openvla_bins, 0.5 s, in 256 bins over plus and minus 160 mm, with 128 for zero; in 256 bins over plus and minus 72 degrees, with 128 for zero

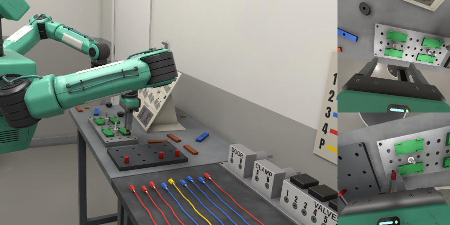R -165 53 1443, -6 95 29, -40 -29 87, 14. L -308 -61 1577, -6 96 29, 41 28 -87, 92. Base. Camera 549, 6 -96 -29

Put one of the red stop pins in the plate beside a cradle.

129 131 128 128 128 128 16 128 128 128 128 128 128 213 128 128 128
